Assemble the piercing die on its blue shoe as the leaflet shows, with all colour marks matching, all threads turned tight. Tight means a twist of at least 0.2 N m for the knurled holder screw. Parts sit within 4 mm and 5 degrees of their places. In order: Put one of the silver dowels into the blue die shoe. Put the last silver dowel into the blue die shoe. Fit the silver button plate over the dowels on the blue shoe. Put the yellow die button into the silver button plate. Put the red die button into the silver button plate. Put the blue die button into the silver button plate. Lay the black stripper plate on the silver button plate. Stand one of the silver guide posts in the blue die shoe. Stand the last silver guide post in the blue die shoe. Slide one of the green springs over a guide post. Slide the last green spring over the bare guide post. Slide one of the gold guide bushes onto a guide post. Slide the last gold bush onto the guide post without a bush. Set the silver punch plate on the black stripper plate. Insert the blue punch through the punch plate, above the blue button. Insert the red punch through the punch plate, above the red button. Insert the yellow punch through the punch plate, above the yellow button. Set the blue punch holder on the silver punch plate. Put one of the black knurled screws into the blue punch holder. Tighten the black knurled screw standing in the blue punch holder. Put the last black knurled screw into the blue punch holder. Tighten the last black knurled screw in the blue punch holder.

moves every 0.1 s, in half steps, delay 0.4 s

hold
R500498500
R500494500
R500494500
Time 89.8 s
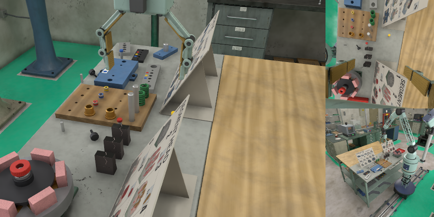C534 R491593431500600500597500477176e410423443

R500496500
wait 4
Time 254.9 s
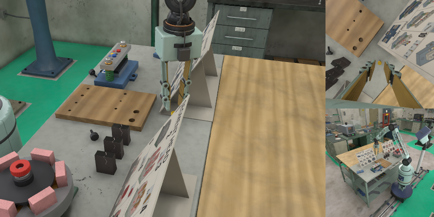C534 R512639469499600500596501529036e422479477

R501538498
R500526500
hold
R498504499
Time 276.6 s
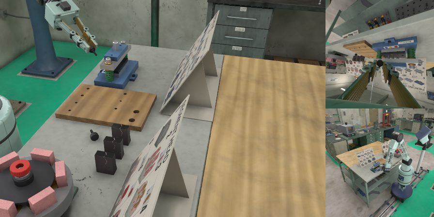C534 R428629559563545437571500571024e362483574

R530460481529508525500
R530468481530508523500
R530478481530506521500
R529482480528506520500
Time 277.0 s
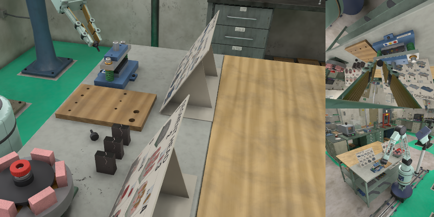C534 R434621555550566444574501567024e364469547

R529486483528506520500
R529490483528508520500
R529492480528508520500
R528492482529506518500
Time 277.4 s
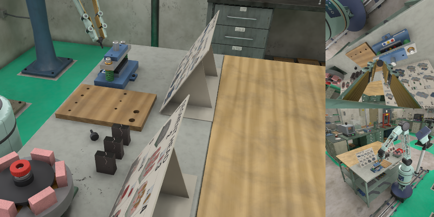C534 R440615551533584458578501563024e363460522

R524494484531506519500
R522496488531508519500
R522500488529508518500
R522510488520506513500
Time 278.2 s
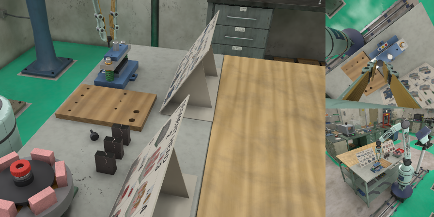C534 R451612544502600497584500554025e366457502

R500504500498502499500
hold
hold
R498508499
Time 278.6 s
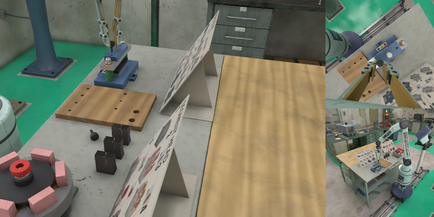C534 R453617543500600500584500554024e371458501

R497518501
R499522502
R500522500502500501500
R500520500
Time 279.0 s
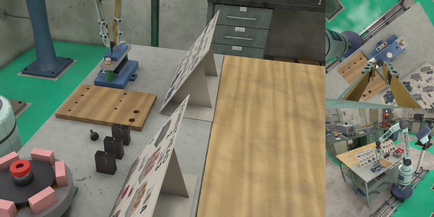C534 R453617543501600500585500553025e371458502

R500520500
R498512499
hold
R500500500
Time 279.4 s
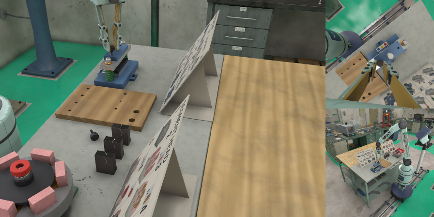C534 R453622543500600500585500553025e374459503

hold
R500500500499500502510
R500500500499500502508
hold
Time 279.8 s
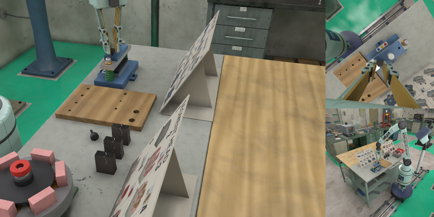C534 R453624543500600500585499553025e375460504

hold
hold
hold
R497500505
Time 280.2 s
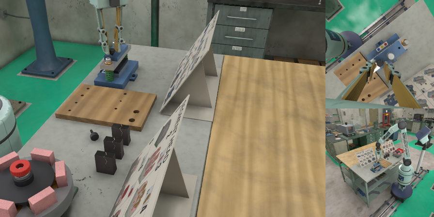C534 R453624543500600500585500553034e376460504

R495498508
R496498507
hold
hold
R500500500502500501482
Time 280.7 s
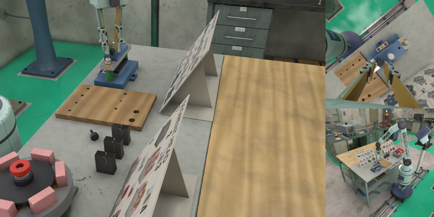C534 R453624543499600500585500553033e376460504

hold
R500500500
hold
hold
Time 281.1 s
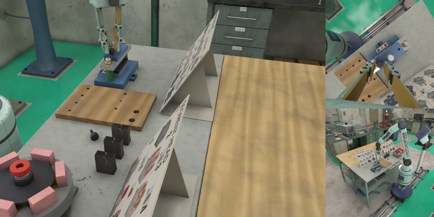C534 R452624544500600500585500553033e375460504

R500502500
R500502500500504500500
R500504500499534502500
R500504500499564502500
R500504500499580502500
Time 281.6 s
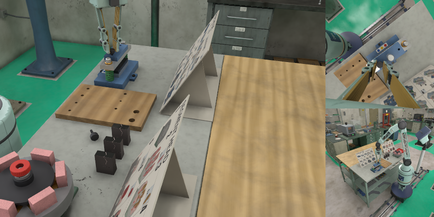C534 R452624544499600501585500553025e375460504

R500504500497584501500
R500502500499584502500
R500502500499584502500
R500502500500584500500
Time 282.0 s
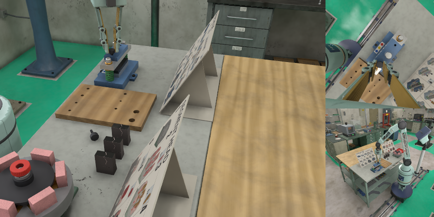C534 R452624544499600501597501525024e375460504

R500502500499582502500
R500502500499582502500
R500502500499582502500
R500502500500582500500
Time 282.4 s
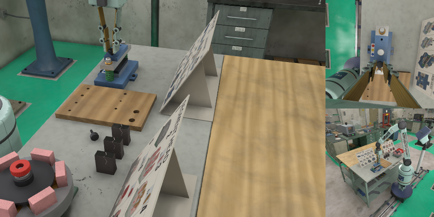C534 R452624544499600500593501463024e375460504

R500502500500582500500
R500502500500582500500
R500502500500582500500
R500502500499582502500
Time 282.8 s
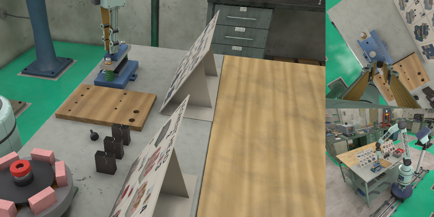C534 R452624544499600500555501417024e376460504

R500502500499582502500
R500502500499582502500
R500502500497582501500
R500502500497582501500
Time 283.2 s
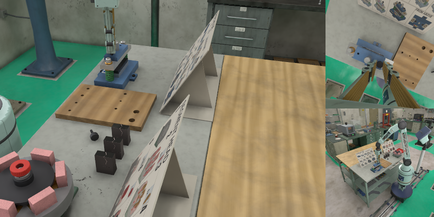C534 R452624544499600500497500400024e375460504

R500502500499582502500
R501502498499582502500
R500502500499582502500
R500502500499582502500
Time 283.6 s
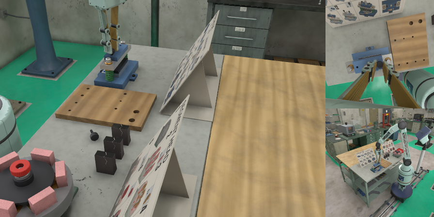C534 R452624544500600500434500425025e375460504

R500502500499582502500
R500502500499582502500
R500502500499582502500
R500502500499582502500
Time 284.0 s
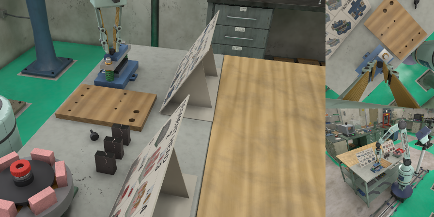C534 R452624544500600501405500469024e375460504

R500502500499582502500
R498502499499582502500
R498502499501576503500
R498502499501548503500
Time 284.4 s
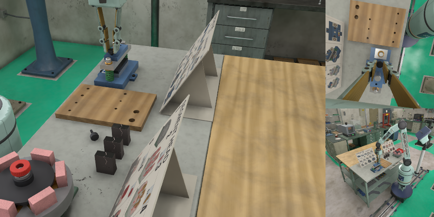C534 R452624544500600501404500529024e375460504

hold
R498502499499502502500
hold
hold
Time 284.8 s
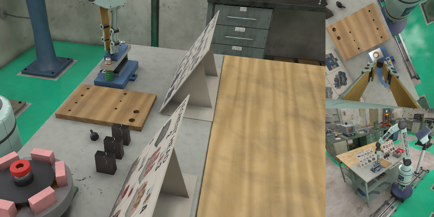C534 R452624544500600500435500576025e375460504

R498502499502500501510
R498502499500498500508
R498502499499498502500
R500500500
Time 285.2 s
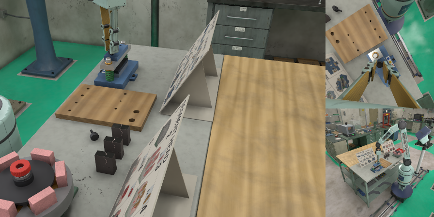C534 R452624544500600500437500578024e375460504

R502498501502494501500
R500500500502466501500
R500500500500436500500
R500500500500422500500
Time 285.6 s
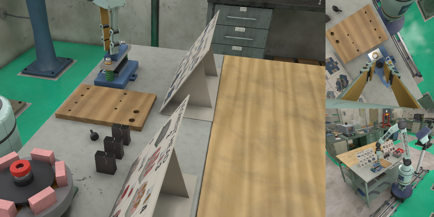C534 R452625544499600500437500578033e375460504

R500498500501418498500
R501500498501418498500
R500500500500420500500
R500502500500420500500
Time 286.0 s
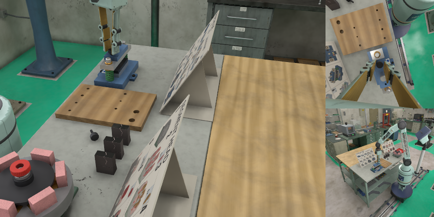C534 R452625544499600500416499554033e376460504

R500502500502420501500
R500500500502420501500
R502500501500418500500
R500500500500418500500
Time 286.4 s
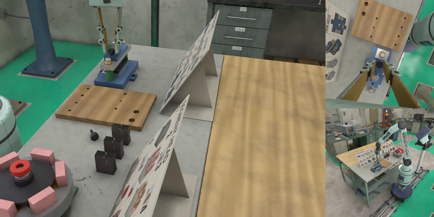C534 R452625544499600500400499497033e375460504

R500500500501420498500
R500500500501420498500
R498498499500420500500
R500500500500420500500
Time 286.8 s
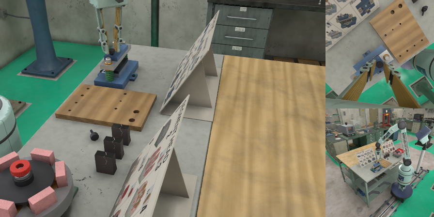C534 R452625544499600500420499441033e376460504

R500500500500420500500
R500500500500418500500
R500500500502418501500
R500500500502420501500
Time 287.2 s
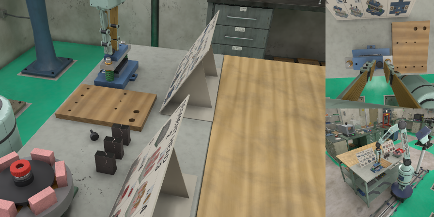C534 R452624544499600500467500406033e376460504

R500500500500420500500
R500500500501420498500
R500500500501420498500
R500500500500420500500
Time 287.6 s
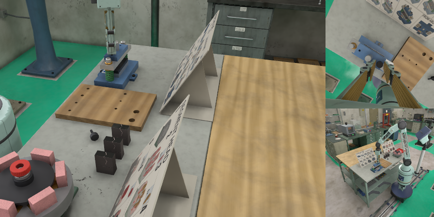C534 R452625544499600500527501404033e376460504

R500500500500418500500
R500500500500418500500
R500500500502420501500
R500500500502420501500
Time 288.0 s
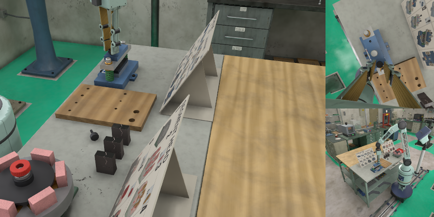C534 R452625544499600500576501435033e376460504

R501500498501420498500
R500500500501420498500
R500500500500420500500
R500502500500418500500
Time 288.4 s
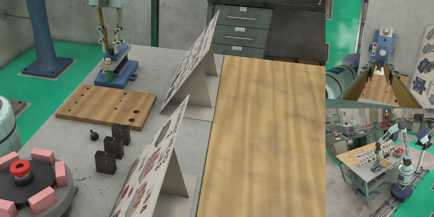C534 R452625544499600500600501490033e376460504

R500500500500418500500
R500500500501420498500
R500500500503420499500
R500498500502420501500
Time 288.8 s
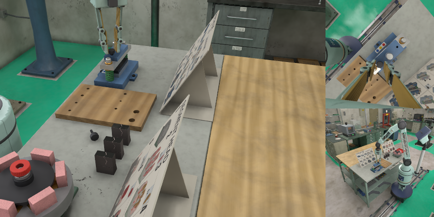C534 R452625544499600500587501548033e376460504

R502500501500420500500
R500500500500420500500
R498500499501420498500
R500500500501424498500
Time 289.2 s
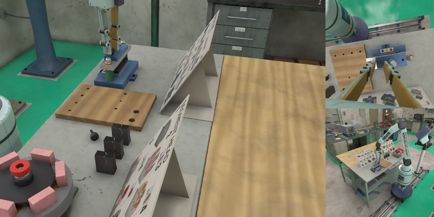C534 R452625544499600501544500590033e376460504

R499500502500452500500
hold
hold
R498500499500500500482
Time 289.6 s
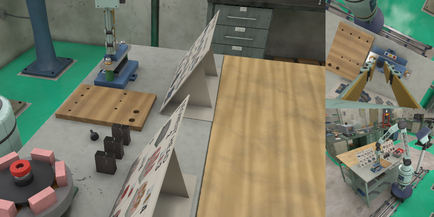C534 R452625544499600500486499599033e376460504

hold
R500500500
hold
R500500500500506500500
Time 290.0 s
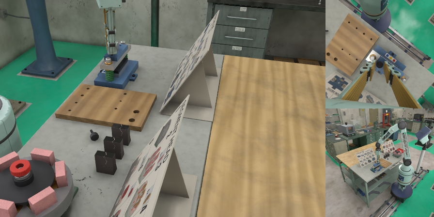C534 R452625544499600500472500596033e376460504

R500500500500534500500
R500500500500564500500
R500500500500580500500
R501500498500582500500
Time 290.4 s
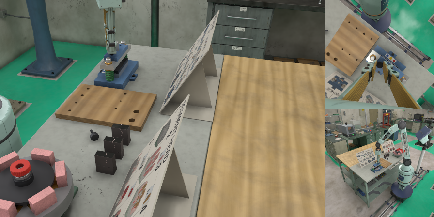C534 R452625544499600500472500596025e376460504

R501500498499582502500
R501500498497580501500
R500500500497580501500
R501500498497580501500
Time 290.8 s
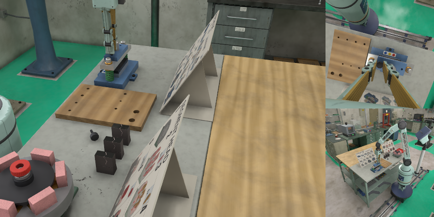C534 R452625544499600501519499598024e376460504

R501500498499580502500
R501500498499582502500
R501500498497582501500
R501500498497580501500
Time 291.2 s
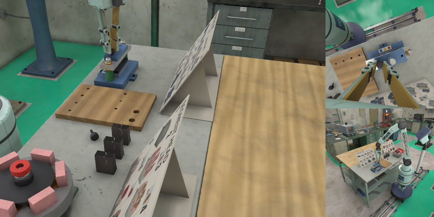C534 R452625544499600501571500570024e376460504

R499498497499580502500
R499498497499580502500
R499498497499580502500
R499498497499582502500
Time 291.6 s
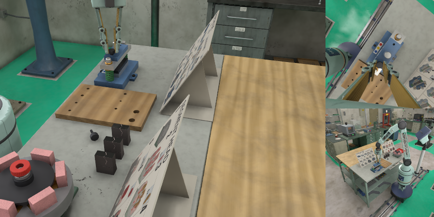C534 R452625544500600501599500517024e376460504

R499498497499582502500
R498498499498580503500
R498498499499580502500
R498498499499580502500
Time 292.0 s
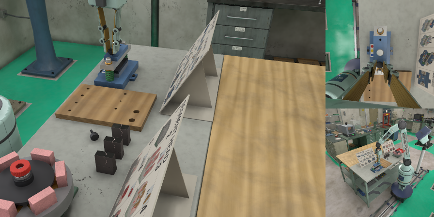C534 R452625544500600501591500459024e375460504

R498498499501582503500
R498498499501582503500
R498498499499580502500
R498498499500580500500
